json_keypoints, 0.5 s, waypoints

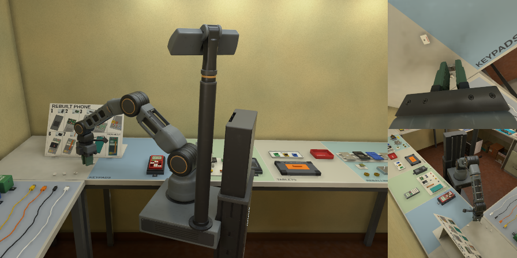R 596 -83 50, 1 0 -100, -93 36 -1, 16. Base. Camera -260 1043 735, 25 -90 -35, -96 -28 4
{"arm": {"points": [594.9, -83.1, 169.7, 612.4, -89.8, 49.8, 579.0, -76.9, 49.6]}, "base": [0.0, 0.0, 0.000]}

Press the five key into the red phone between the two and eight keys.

{"arm": {"points": [503.8, -120.7, 199.4, 514.2, -122.4, 79.4, 494.4, -119.4, 79.3]}}
